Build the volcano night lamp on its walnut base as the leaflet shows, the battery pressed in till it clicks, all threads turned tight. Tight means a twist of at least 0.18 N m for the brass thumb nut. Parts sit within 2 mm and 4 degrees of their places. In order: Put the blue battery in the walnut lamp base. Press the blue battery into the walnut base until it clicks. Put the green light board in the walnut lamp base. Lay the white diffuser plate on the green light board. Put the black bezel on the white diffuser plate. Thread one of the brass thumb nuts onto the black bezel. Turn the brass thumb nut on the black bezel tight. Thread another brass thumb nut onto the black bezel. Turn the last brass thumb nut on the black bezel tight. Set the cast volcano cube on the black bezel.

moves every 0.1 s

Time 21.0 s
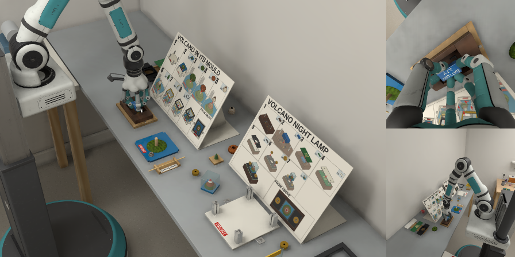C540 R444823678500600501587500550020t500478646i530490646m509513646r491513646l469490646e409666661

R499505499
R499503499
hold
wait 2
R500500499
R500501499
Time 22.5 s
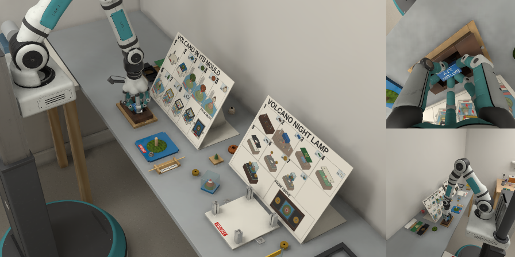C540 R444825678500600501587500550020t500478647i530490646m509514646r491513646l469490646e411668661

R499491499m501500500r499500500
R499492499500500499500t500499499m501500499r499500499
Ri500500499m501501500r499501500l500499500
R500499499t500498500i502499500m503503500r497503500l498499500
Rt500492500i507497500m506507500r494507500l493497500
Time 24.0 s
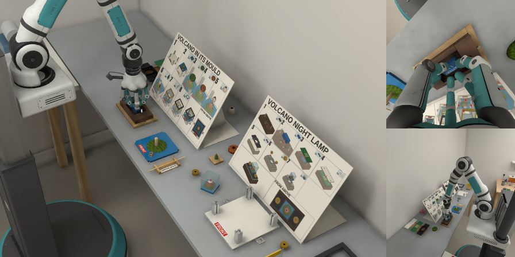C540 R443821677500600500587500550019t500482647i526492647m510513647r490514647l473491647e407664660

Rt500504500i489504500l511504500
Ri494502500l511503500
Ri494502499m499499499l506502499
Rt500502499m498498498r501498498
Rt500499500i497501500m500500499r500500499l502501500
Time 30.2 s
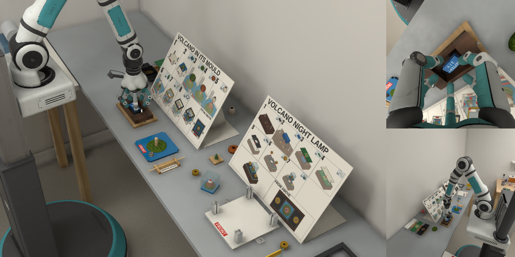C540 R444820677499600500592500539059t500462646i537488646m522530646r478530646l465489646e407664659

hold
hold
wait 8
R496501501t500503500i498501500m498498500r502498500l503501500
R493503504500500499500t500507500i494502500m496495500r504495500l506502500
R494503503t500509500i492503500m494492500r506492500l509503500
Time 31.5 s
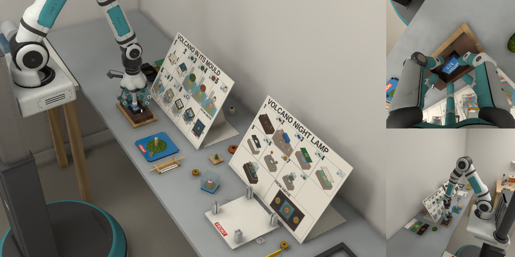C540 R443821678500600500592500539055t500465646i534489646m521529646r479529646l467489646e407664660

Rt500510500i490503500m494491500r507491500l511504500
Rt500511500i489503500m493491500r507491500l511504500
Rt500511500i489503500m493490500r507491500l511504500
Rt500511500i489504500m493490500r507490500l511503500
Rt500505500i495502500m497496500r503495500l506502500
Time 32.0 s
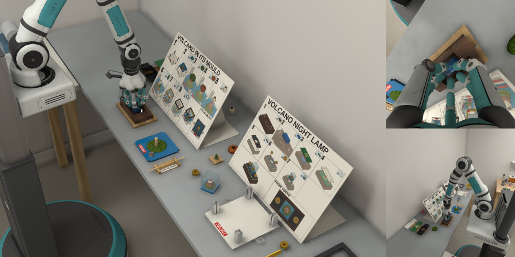C540 R442821678500600500592500539022t500482647i519494647m511515647r489516647l482494647e407664661

Rt500504500i495502500m497496500r503496500l505501500
Rt500503499i496501498m497496498r503496498l504501498
Rt500508496i489504494m492489493r508490493l512504493
Rt500501500i498501500m500499500r500499500l501500500
hold
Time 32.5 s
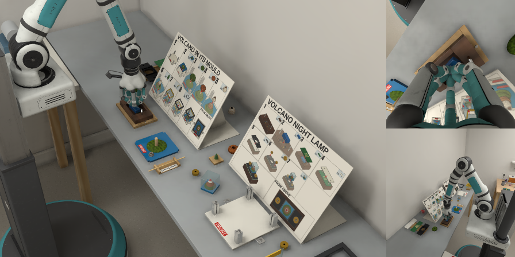C540 R442821678500600500592500539006t500488645i511496644m506508644r494509644l490496645e407664661

Rl497499502
hold
Rr500501500
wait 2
R500501499
R500502499
hold
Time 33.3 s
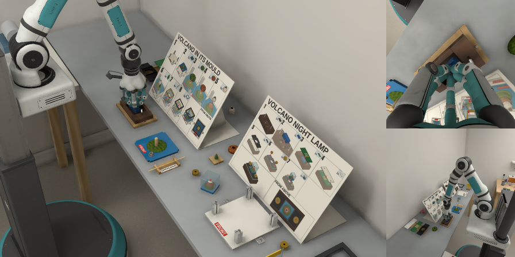C540 R442822678500600500592500539012t500486647i513496646m508511647r492511647l487495647e407665661

hold
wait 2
R499499500500493500500
R498499500500486500500
R499500500500483500500
R499501499501484500500
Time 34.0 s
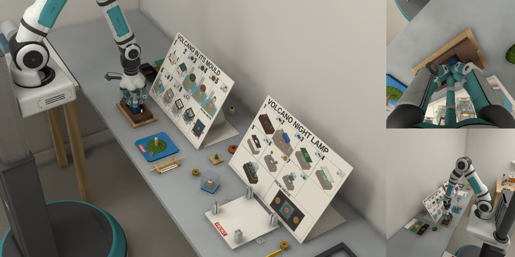C540 R442822678500600500586500551012t500486647i513496646m508511647r492511647l487495647e407665661

R500501499501488500500
R499502498500492500500
R499502499500495500500
R499502499
R500502499i501499501
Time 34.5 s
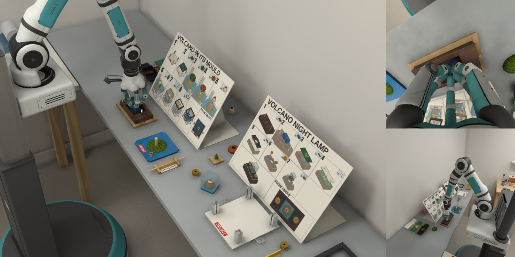C540 R442823678500600501576499565011t500486647i512496646m508511646r492511647l487495647e408665661

hold
Ri502499502
Rm501501501
Ri503499502
hold
R500502499500501500500
R500502499500504500500i504499502m502501501
R501502499500507500500m502502501
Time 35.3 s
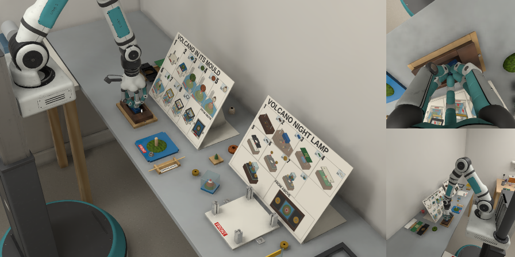C540 R442823678500600501578500562011t500486647i512496646m508510646r492512647l487495647e408665661

R501502500500509500500
R502502500500510500500i505499503
R502502500500510500500
R503502500500509499500i506500503
R502502499500507499500i506500503
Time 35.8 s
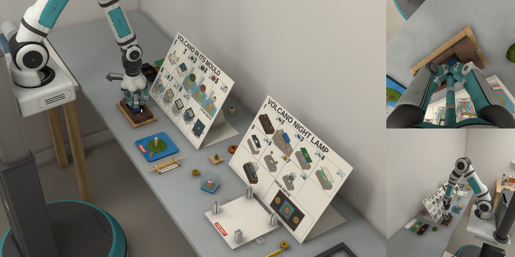C540 R443823679500600501587500549012t500486647i511495646m509511646r492512647l487495647e409666661

Ri507500503m501503501
R502502498i507501503
R502502496
R502503496500499500500i507501503
R502503495i506501503m499499500
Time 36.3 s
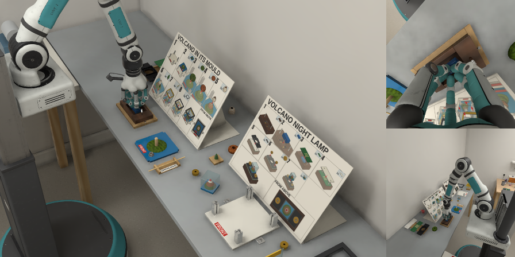C540 R443823678499600501587500549014t500486647i514495646m509513647r492512647l487495647e409666661

R502503495i505501503
R502503495m499498499
R501503496
hold
Ri504499503
R500503498i504498503
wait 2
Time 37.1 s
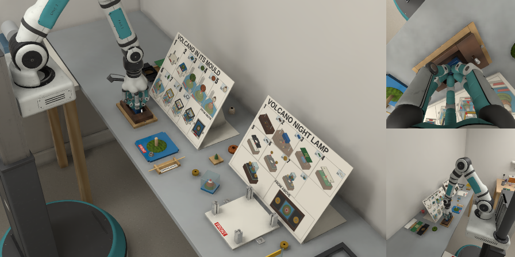C540 R444823676499600501587500549012t500486647i514497647m508512647r492512647l487495647e409666660

R501503498499502499500i504497503
R502503499499505498500
R503503499499506499500
R502502499499505499500i505498503
R502502498
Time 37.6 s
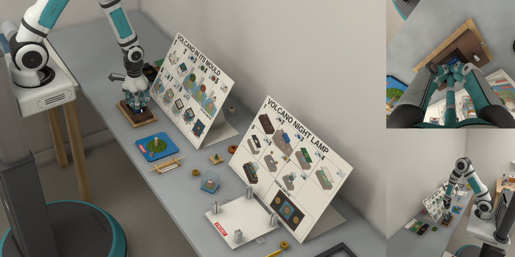C540 R445823676500600500590500543012t500486647i513495647m508512646r492512647l487495647e409666660

Ri504499502
R501501497500500500500i500500499
R501502496500499500500i499501499
hold
R500501498i498501499
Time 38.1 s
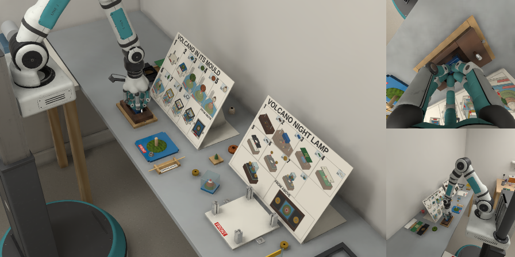C540 R445823676500600500590500543012t500486647i515495647m508512646r492512647l487495647e410666660

hold
Ri498501499
Ri498501499
R500498499500500500500
R499497499501499500500
R497497501501497500500
R495498502500495500500
R496499503500496500500
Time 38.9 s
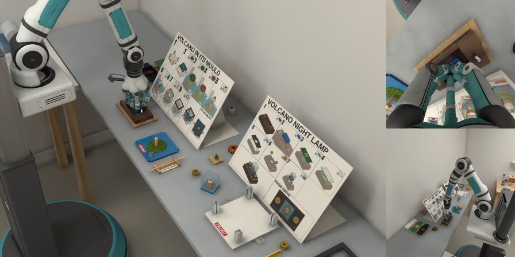C540 R444823676500600500588500547012t500486647i513496646m508512646r492512647l487495647e409666660

R497501502500497500500
R498503500
R499503499
R500504499
R500505499
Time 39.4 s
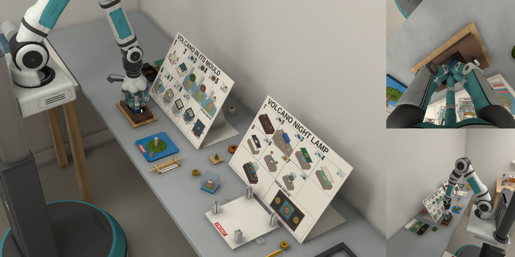C540 R444823677500600500587500549012t500486647i513496646m509511646r492511646l487495646e410666661

R499507499l499501500
R499509499i500500501
R499509499i501500501
R499510498i501500501m499501501l499502501
R499511498r500501501
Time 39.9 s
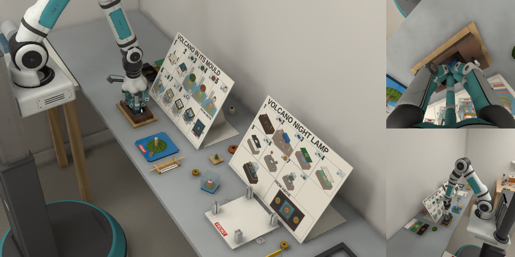C540 R444824677501600500587499549011t500486647i513496646m508511646r492511646l487495646e410667661

hold
Ri502500502
Rm499502502l499503502
R499509498t500498500i504499502m501504502r498503502l497502502
R499499498t500494500i508498502m503507502r495507502l492501502
R499486499t500491500i513496501m506511501r492511501l487499501
R499469503t500489500i515495500m508513500r491512500l485496500
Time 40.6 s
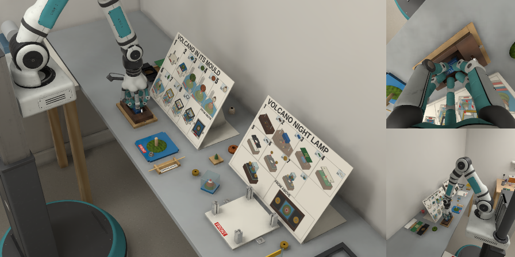C540 R444820677500600500587500549027t500479647i521493647m512518647r487518647l479495647e408665660

R497457511t500489500m507509499l489495499
R493462529t500489500i509497500m507508500r494508500l491495500
R491472547t500489500i508497500m506507500r495507500l492496500
R492481558t500489500i509497500m507508500r494508500l491496500
R494486561t500489500i510497500m507509500r494509500l490496500
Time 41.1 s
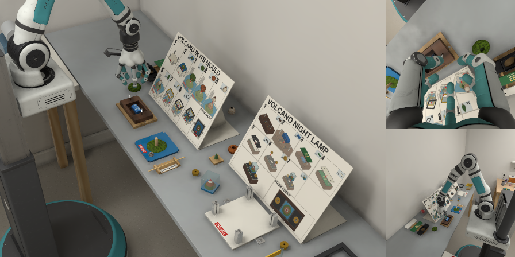C540 R441805695501600500587500549057t500463647i534489647m521529647r479529647l466489647e394658662

R500491561t500489500i511496500m507509500r493509500l489496500
R507494561t500489500i511496500m507509500r493510500l489496500
R515497560t500489500i511496500m507509500r493510500l489497500
R520499558t500490500i511497500m507510500r493510500l489497500
R524503556t500493500m505507500
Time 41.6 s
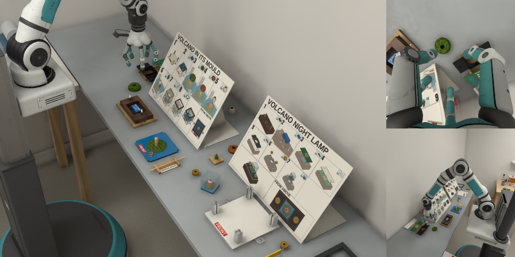C540 R447802731500600499587500549095t500444647i552483647m533544647r468545647l448483647e397666677

R528507553
R535512548501500500500
R539516542
R538518535
R534516529
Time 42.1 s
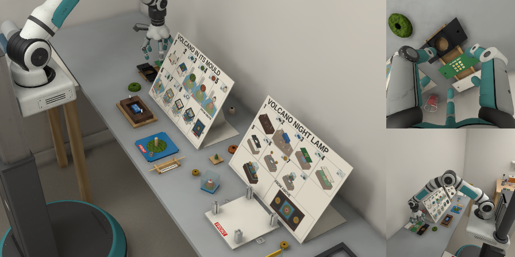C540 R466810754499600499587501549100t500442647i555483647m534547647r466547647l446482647e409686692

R527513522
R520509516
R510504508
hold
hold
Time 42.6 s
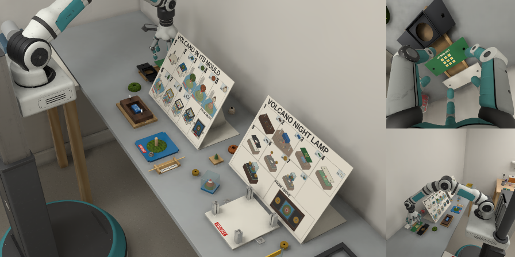C540 R473814761500600500587500549100t500442647i555483647m534547647r466547647l445482647e414697696

hold
Rt500492500i513495500m493491500r506491500l487496500
Ri510496501m494493502r505492502l490497501
Ri509497501m495493502r505492502l491497501
Ri506498501m495493502r506492502l494498501
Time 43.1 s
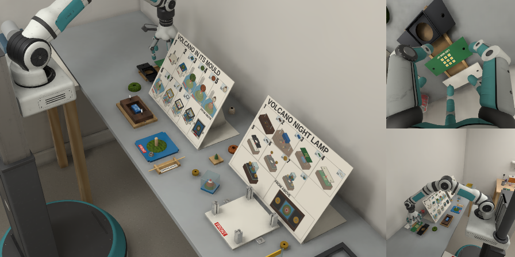C540 R473814761500600500587500549092t500435647i566479648m529539649r471539649l434479648e414697696

Ri506498500m494491500r507491500l494498500
Ri506498500m493490499r508490499l494498500
Ri506498500m493490499r508490499l494498500
Ri506498500m493490499r507490498l495498500
Ri506498500m493491498r506491498l495498500
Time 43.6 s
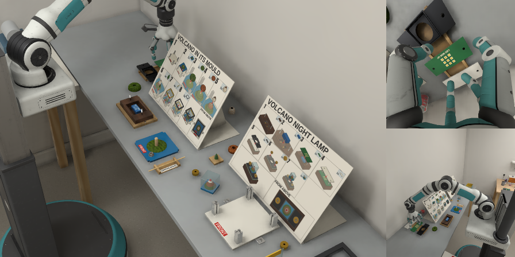C540 R473814761500600500587500549069t500434647i575475648m518525648r482524648l425476648e414697696

Ri506498500m495493499l495498500
Ri506498499m497496499l495498499
Ri506498499l495498499
R501501499i505498499r501499500l495498499
R505508500l495499499
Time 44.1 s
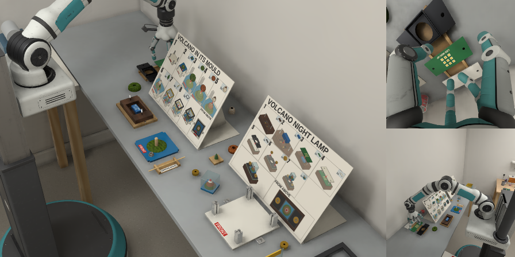C540 R473814761500600500587500549061t500434647i584472647m515520647r485520647l418473647e414697696

R509516500
R509521499l498500500
R507522499
R503522499
R500521498
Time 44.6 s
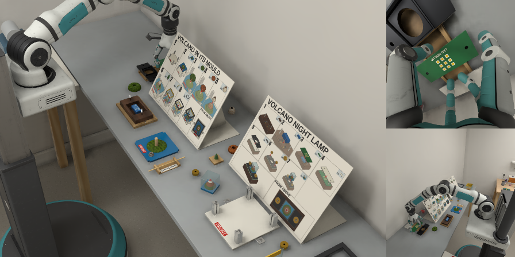C540 R477826761500600500587500549061t500434647i585472647m515520647r486520647l414472647e418707698

R498515497
R497509497
hold
R498500498
hold
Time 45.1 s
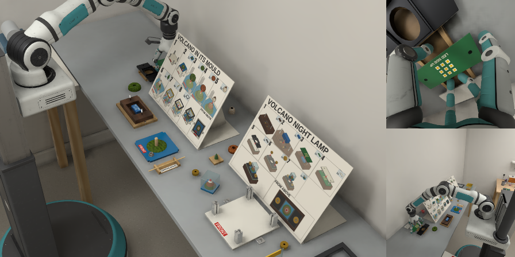C540 R476830760500600500587500549060t500434647i585472647m514520647r486520647l414472647e418709699

hold
Rt500514500
Rt500519500
hold
hold
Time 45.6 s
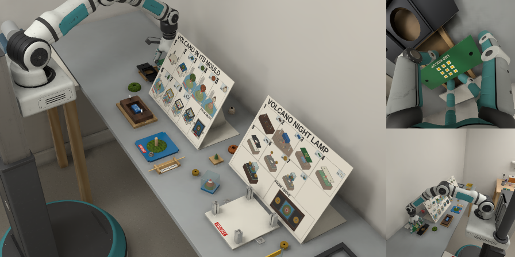C540 R476830760500600500587500549051t500449647i585472647m514521647r486520647l414472647e418709699

Rt500509499
Rt500511499m500498500
Rt500513498m500497499r500497499
Rt500514497m500495499r499495499
Rt500514496m500492498r499493498
Rm500490497r499490497
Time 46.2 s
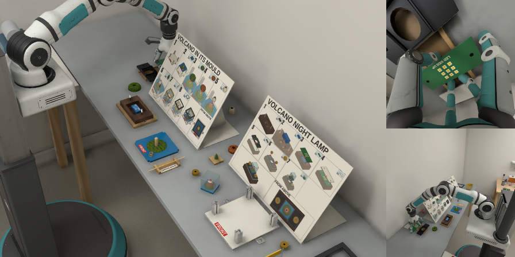C540 R476829760500600500587500549051t500453647i585472647m515522647r485522647l414472647e418708699

hold
hold
R500488498
R498476498
R491464495
R481461490
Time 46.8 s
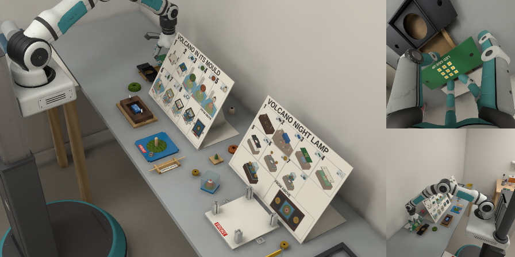C540 R475823760500600500587500549051t500453647i585472647m514522647r485522647l414473647e416702697

R467463483
R454470476
R449474471
R452477466
R462481457
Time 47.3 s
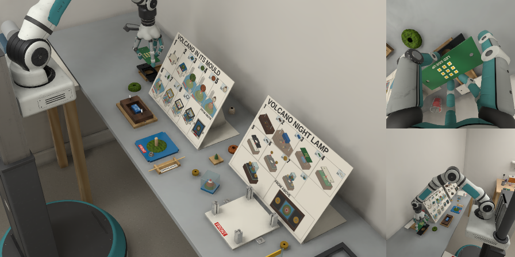C540 R452806747501600500587499549051t500453647i585472647m514522647r485522647l414473647e402676688

R475486448
R494492441
R508496438
R514499437500500500500
R514500437
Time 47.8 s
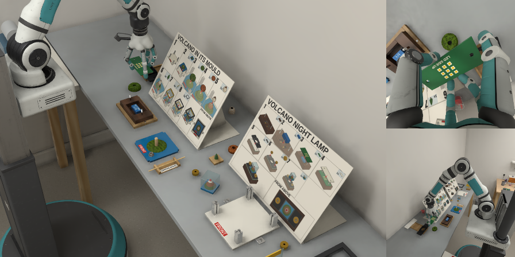C540 R448802721500600501587499549051t500453647i585472647m514522647r485522647l414473647e398664671

R514501437
R513503439
R507509445
R501515454
R497517466
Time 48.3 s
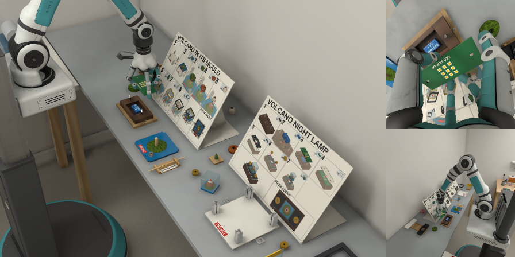C540 R454806688500600501587499549051t500453647i585472647m514522647r485522647l414473647e401661659

R495515477
R496508488
hold
R500499499
hold
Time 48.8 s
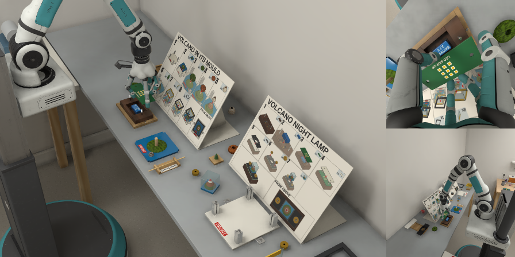C540 R453810682501600501587499549051t500453647i585472647m514522647r485522647l414473647e403661658

hold
R493504495501500500500
R486508491
R484511490
R487512492
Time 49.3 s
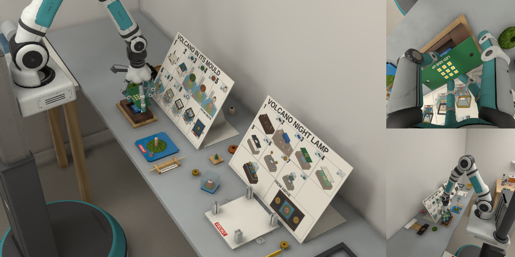C540 R448814679500600501587499549051t500453647i585472647m514522647r485522647l414473647e403662658

R491511495
R496507498
R499504499
R500503499
R500502499
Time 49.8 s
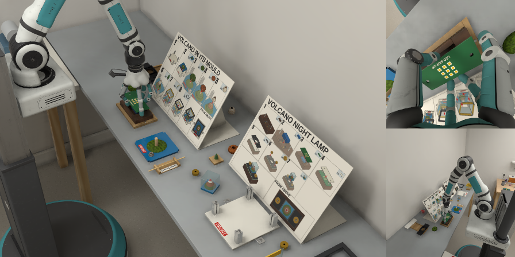C540 R446818679501600501587499549051t500453647i585472647m514522647r485522647l414473647e406663659

R499502499
R499502499
hold
R500500499
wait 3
R500503499500499499500
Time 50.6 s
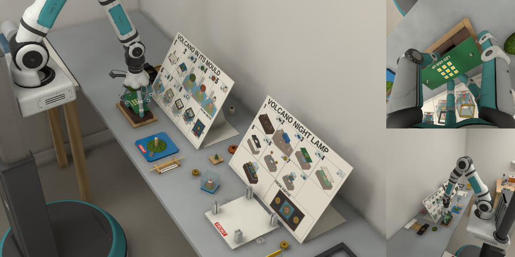C540 R446819678500600501587499549051t500453647i585472647m514522647r485522647l414473647e407664659

R500507499
R499508499
R499507499
R499505499
R500503499
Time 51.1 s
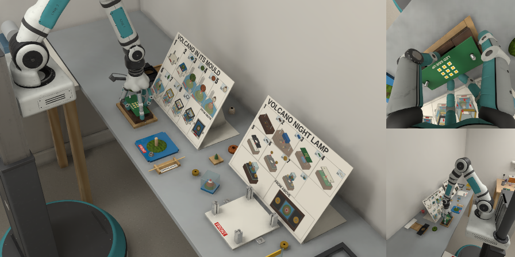C540 R446823678501600501587498550051t500453647i585472647m514522647r485522647l414473647e410666661

R500501499
Rt500501500m500497499r501498499
Rm500496499r502496499
Rm500494498r503494498
Rt500488500m503500499r498500499
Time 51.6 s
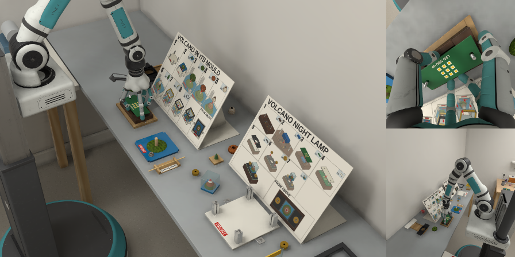C540 R447823679501600501587499550051t500450647i585472647m515521647r486521647l414473647e410667661

Rt500478498m505504499r495504499
Rt500476497m505506499r495506499
R499500499t500492499m504507501r496506501
Rt500506501m501503501r498503501
Rt500511502r500501501
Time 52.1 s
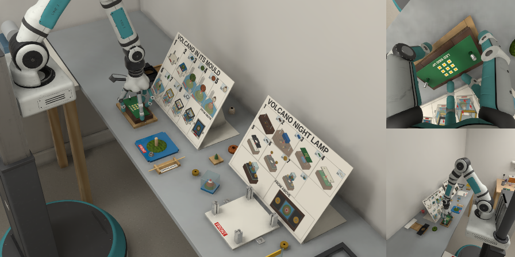C540 R446823678501600501587498550071t500434646i585472647m520526647r481526646l414473647e410667661

Rt500508501m498500501
Rm498499501r500501501
Rt500502500m497499501r500502501
Rm497500500
hold
Rm497501499r501501500
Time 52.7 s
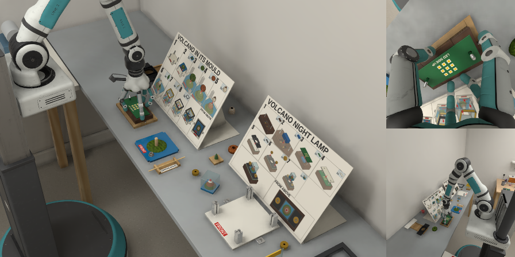C540 R446823679502600501586498550066t500440647i585472647m517526647r482527647l414473647e410667661

Rm502501500r500499500
R499498499t500502500i498501500m515517500r488515500l502500500
R499489499i495502500m518521500r484520500l505501500
R499477499i493503499l508502499
R500463498i491503500l509503500
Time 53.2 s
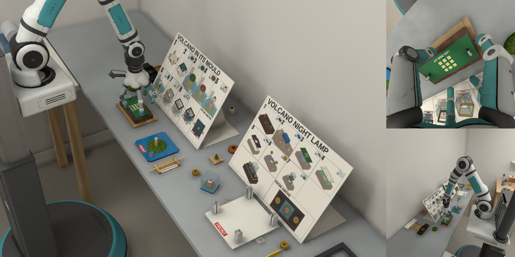C540 R446817679501600501587498550096t500442647i578474647m533545647r468544647l422474647e406664659

R500455499i491503499r497504499l509503499
R500450507i490503500l509503500
R500452518i490503500l510503500
R502466535t500498500i490503500l510503500
R503483551500500501500i489504500l511504500
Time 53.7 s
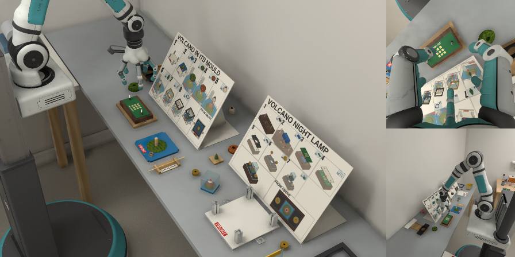C540 R447795689502600501587498550101t500441647i563479647m534547647r466547646l437479647e389654654

R503495559t500500499i490503500l510503500
R503499561t500501500i496502500l505502500
R503500560i498501500m498498500r502498500l502501500
R503499560i498501500m500500499r500500501l502501500
R503499559r500501500
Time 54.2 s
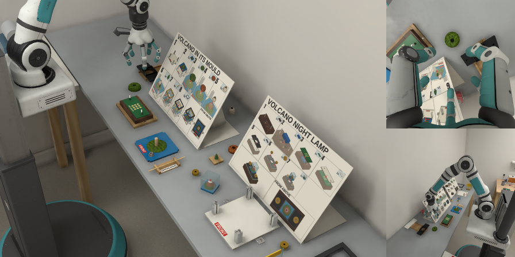C540 R449794722501600500587499550099t500442647i556482647m533546646r466546647l444482647e394661669

R504500559i499500500m501501500r499501500
R510504557
R519508553501501500500
R531514545
R540519536501500500500
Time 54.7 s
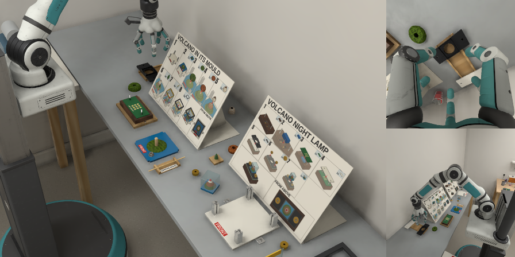C540 R459799750500600500587500549101t500442647i555482647m534547647r466547647l445482647e402675686

R547522527
R549523521501500500500
R546522516
R541520512
R532515508
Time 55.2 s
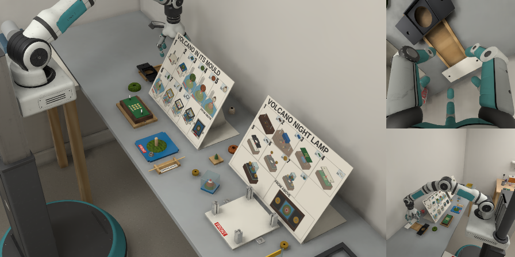C540 R481810760499600500587500549101t500442647i555482647m534547647r466547647l445482647e417700695

R523511506500500499500
R513505502
hold
hold
hold
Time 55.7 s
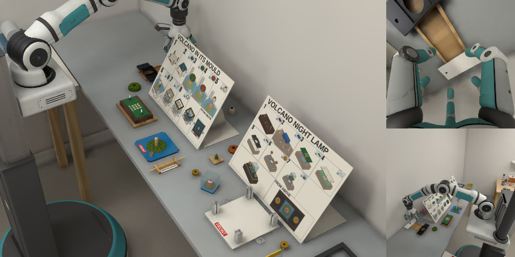C540 R487813762500600500587500549101t500442647i555482647m534547647r466547647l445482647e420708696

Rt500513500i512496500m501501500r499501500l488496500
Rt500522500
Ri517495498l483495498
Ri514496498l487496498
Ri511496499l489496499
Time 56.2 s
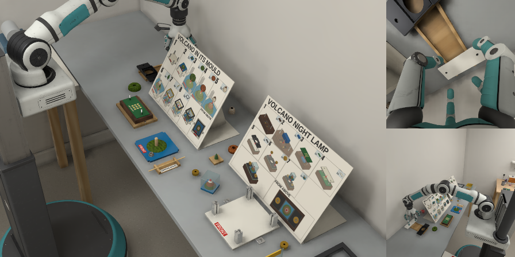C540 R487813762500600500587500549087t500463647i575476646m535548647r465548647l426476645e420708696

Ri508497499l493497499
Ri507498499l494498499
Ri507498499l494498499
Ri506498499l495498500
Ri505498499l495499500
Ri505498499l495499499
